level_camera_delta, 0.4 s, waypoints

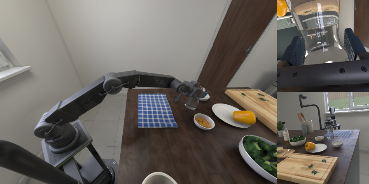R 363 327 457, 87 38 31, -34 0 94, 76. Camera 492, 0 59 81, 100 0 0

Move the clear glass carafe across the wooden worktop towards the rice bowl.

R520525510500499499479
